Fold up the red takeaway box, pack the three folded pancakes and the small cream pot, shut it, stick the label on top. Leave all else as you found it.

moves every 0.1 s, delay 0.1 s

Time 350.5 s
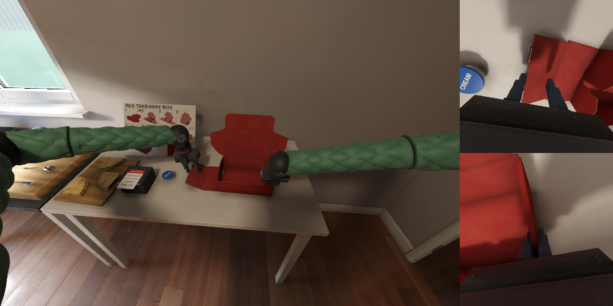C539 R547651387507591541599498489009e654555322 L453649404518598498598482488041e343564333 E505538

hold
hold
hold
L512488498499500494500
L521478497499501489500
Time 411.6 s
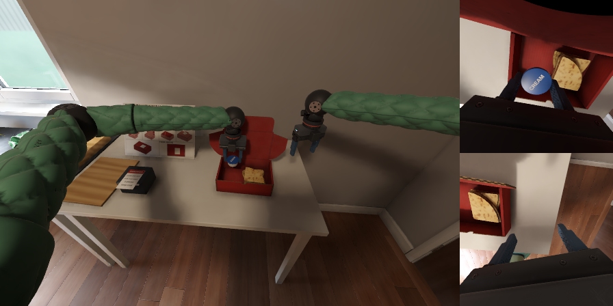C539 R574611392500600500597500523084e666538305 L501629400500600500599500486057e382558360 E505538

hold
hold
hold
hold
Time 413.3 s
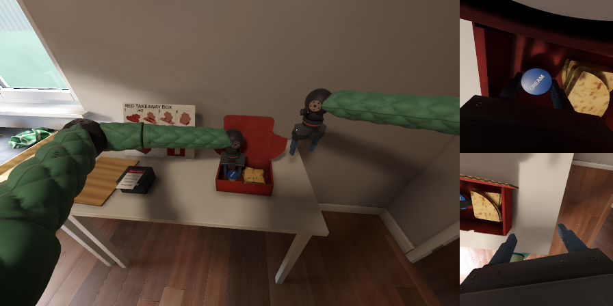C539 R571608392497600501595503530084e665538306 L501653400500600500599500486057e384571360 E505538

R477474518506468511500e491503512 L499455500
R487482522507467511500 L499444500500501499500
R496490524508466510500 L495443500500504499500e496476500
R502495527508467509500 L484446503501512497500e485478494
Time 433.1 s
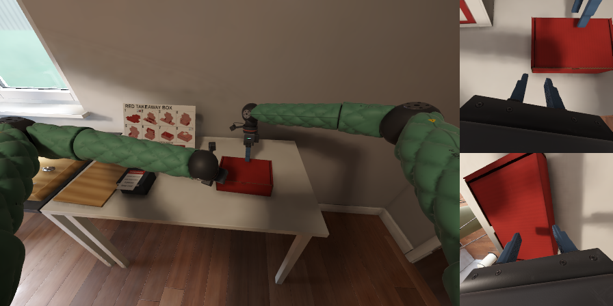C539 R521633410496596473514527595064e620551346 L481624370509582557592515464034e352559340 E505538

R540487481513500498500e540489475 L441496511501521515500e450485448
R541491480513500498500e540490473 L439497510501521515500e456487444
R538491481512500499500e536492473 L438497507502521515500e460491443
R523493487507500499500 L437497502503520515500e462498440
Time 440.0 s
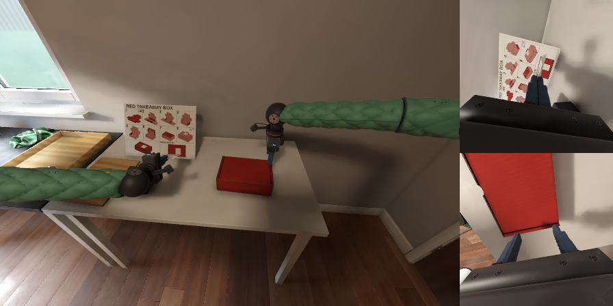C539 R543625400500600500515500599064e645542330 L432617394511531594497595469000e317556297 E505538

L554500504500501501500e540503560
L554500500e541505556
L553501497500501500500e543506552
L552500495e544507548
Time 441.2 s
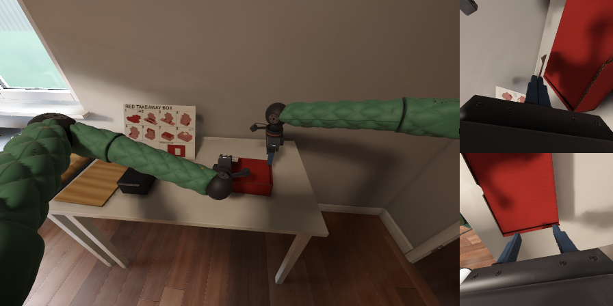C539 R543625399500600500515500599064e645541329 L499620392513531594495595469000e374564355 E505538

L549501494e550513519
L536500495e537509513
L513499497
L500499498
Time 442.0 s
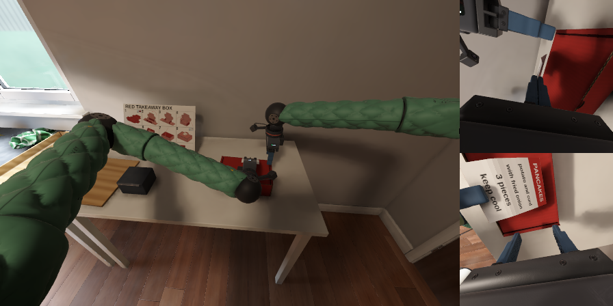C539 R543625399500600500515500599064e644541329 L520621390514531594495595469000e395568364 E505538

L498499499
hold
hold
hold
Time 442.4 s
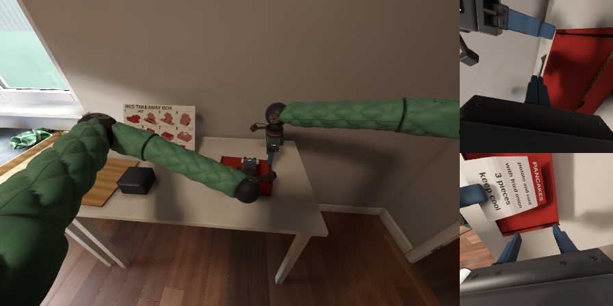C539 R543625399500600500515500599064e644541329 L519621390514531594495595469000e394568364 E505538

R499498499500500500464 L500508499
R496499499 L501517498
R479501500 L500520495e504513500
R461503502 L498518493
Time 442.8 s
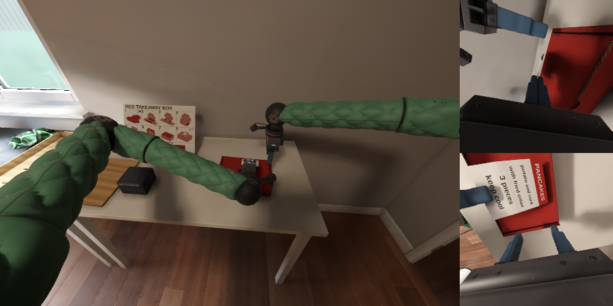C539 R542625399500600500515500599047e644542329 L520625389514532594495595469000e395571364 E505538

R453507502e464508527 L497517493
R457512501e466509524 L498515494
R473520500e474515518 L499510496
R490527499e486519510 L500505497
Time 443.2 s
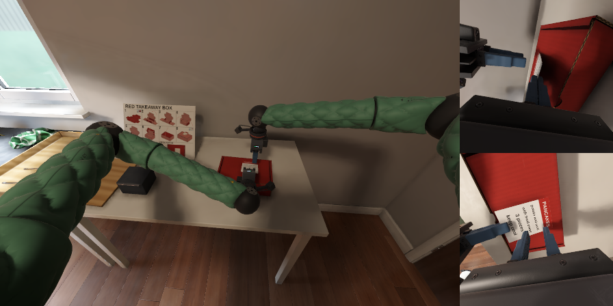C539 R525629400500600500515500599028e631543339 L520633387514531594495595469000e397575364 E505538

R497523498 L501502498
R501513499
R500505499
R500505499
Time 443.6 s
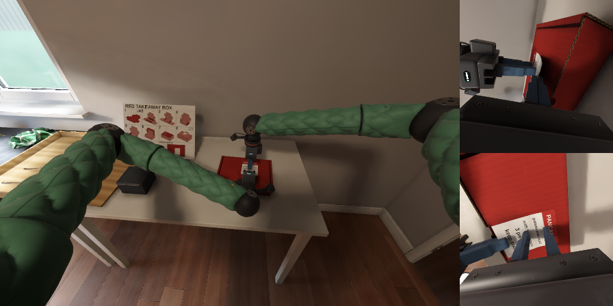C539 R522638400500600499515501599028e628548341 L519635386514532594495595469000e397576363 E505538

R500505499 L499497499
hold
hold
L499496499502500500513
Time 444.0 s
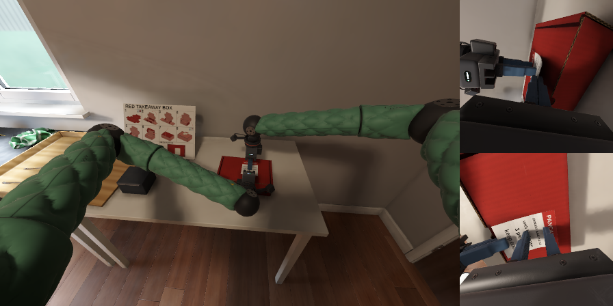C539 R522638400500600499515501599028e628548341 L519635387514533593495595468000e397576364 E505538

L499495499
L499494498
L499495495
R500500499 L497492483
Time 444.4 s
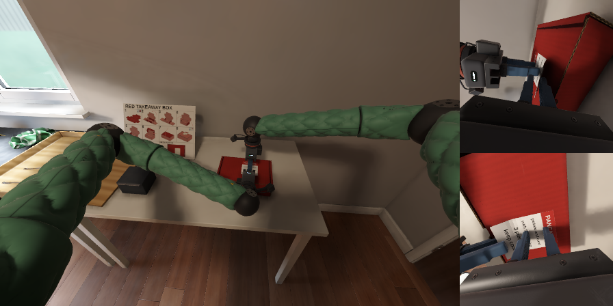C539 R522639400500600499515501599027e628549341 L519634387514531594495595469013e397576363 E505538

R500499499 L493488473499499499500e497500499
R500494499 L481486478494497496500e482499493
R500488497 L468485488489494492500e462498486
R497484487 L459486496486492490500e450497480
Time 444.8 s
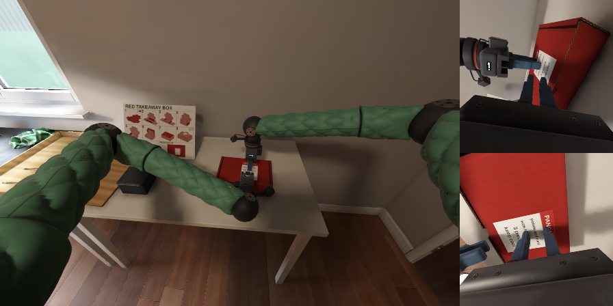C539 R522639400500600500515500599028e628548341 L515630379513534593498594466013e393576362 E505538

R496485478 L455485500484491489500e445496475
R496494478 L454485502484490488500e445493472
R497504482 L455485502484490488500e446489470
R499510490 L456486503483491489500
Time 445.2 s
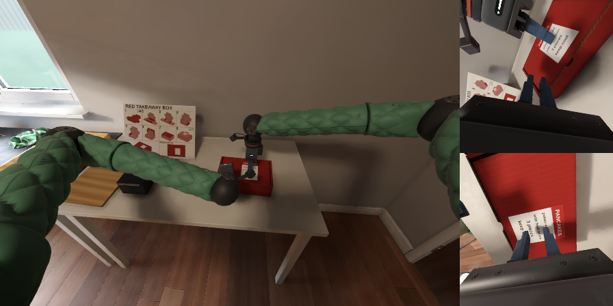C539 R521634393500600500515500599028e631546340 L497624379509553584519582446013e371573352 E505538

R500512496 L456486503483491489500
R500509499 L455485502483490488500
R500505499 L458486501485491489500e458485463
R501502499 L474490500491494493500e475490477
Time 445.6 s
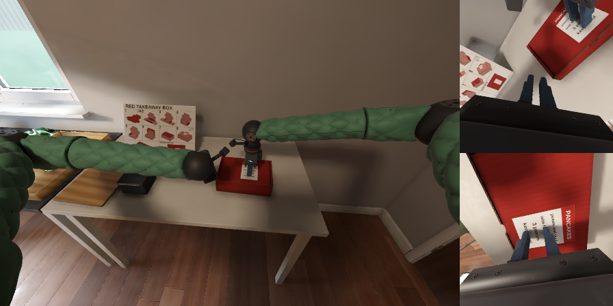C539 R521639391500600500515500599028e631548340 L477619380509571569540561432013e348568336 E505538

L493495500497498498500
hold
hold
hold
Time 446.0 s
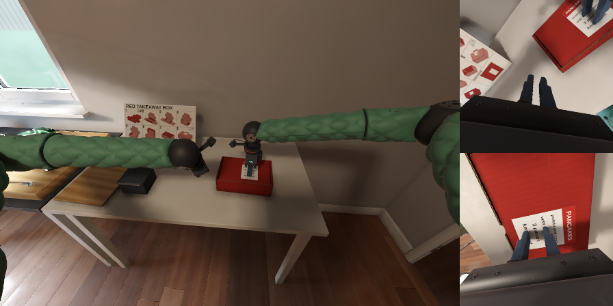C539 R521640391500600500515500599027e631549340 L471616381510576564547553429013e341565331 E505538

hold
hold
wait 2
L502498499
hold
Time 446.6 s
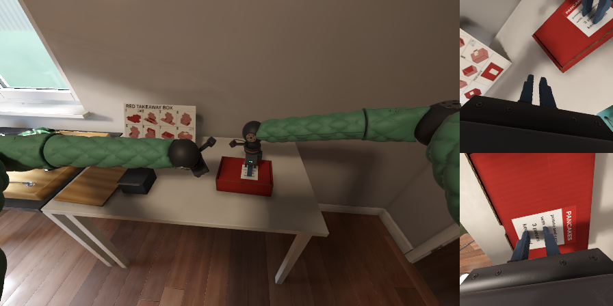C539 R521640391500600500515500599027e631549340 L471616381510576564547553429013e341565331 E505538

hold
hold
R504480497500502500540 L489496503487492499540
R510463495500506500540e510484493 L476493508474485499540
R526463489500514500540e522482484 L471489509469482498540
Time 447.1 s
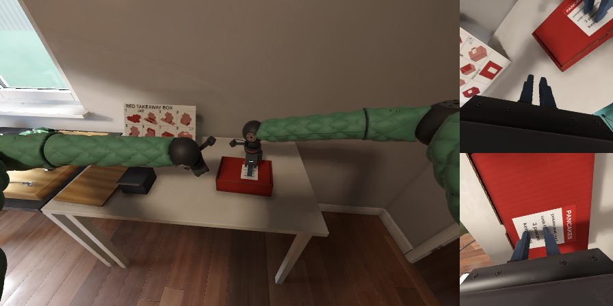C539 R522637391500600500516500599028e632547339 L469616381507581558551547428017e341564330 E505538

R540474481500521500540e533488475 L471489508469481498540
R548480478500526500536e537493470 L472490508469481498540
R549482479500527500500e538495467 L475490508471483498522
R550482479500527500500e538496464 L484493506481489499500
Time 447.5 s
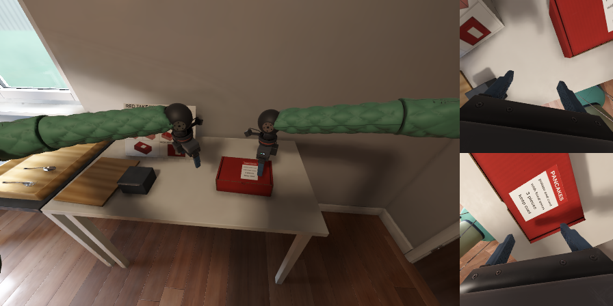C539 R536624384500600500543500590100e646540328 L456613385500599517572512431097e339559329 E505538

R549483478499526500500e537497462
R550482478499527500500e534497461
R549482478500527499500e531498461
R549482478500526499500e530500459
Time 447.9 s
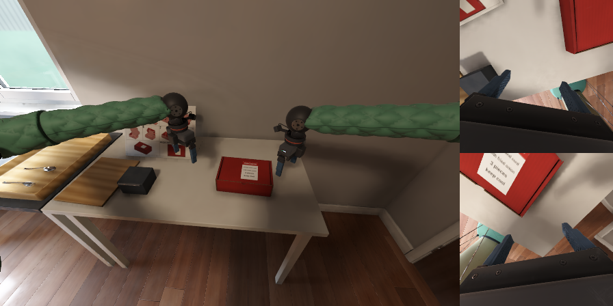C539 R558617375499600500576500565100e664538309 L452611387500600500578500437100e339558329 E505538

R545483480500525500500e527501460 L500499499
R527490488499515500500e513501479
hold
hold
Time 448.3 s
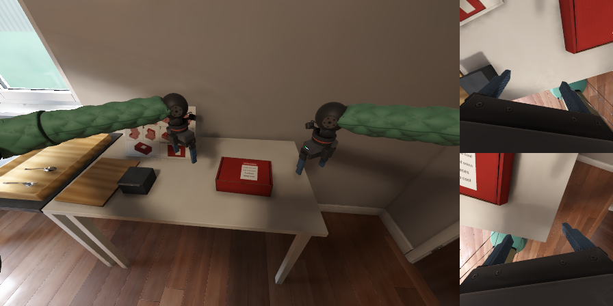C539 R575611368500600500593500536100e675537293 L452611387500600500578500437100e339558330 E505538

hold
hold
hold
L499498498
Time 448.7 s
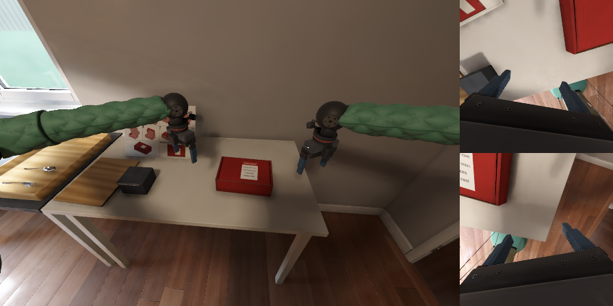C539 R575611368500600500593500536100e675537292 L452611387500600500578500437100e339558330 E505538

R499499499 L498499498
R499500500
hold
hold
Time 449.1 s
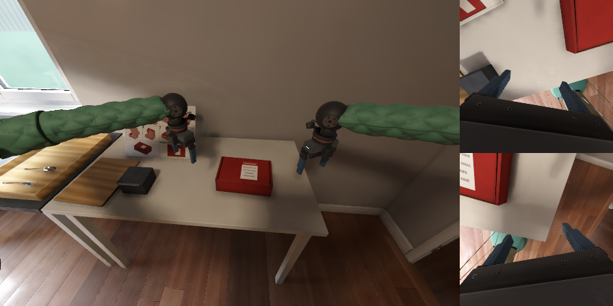C539 R575611368500600500593500536100e675537293 L451611387500600500578500437100e339558329 E505538

hold
hold
hold
L500498499
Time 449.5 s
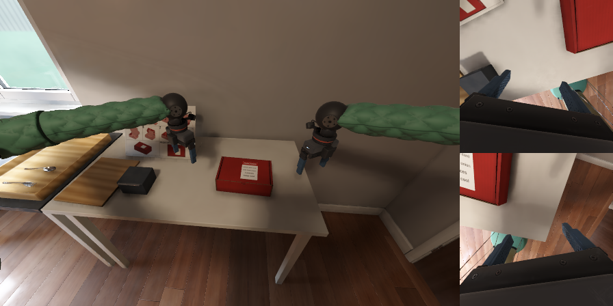C539 R575611368500600500593500536100e675537293 L451611387500600500578500437100e339558329 E505538

hold
hold
hold
hold
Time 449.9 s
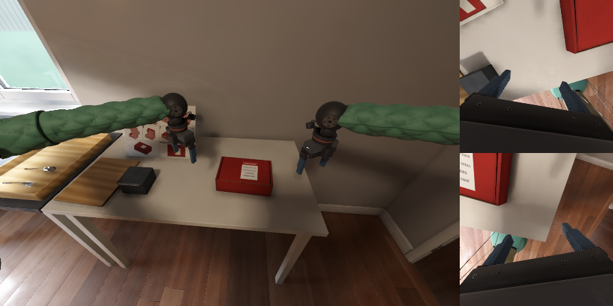C539 R575611368500600500593500536100e675537293 L451611387500600500578500437100e339558329 E505538

done
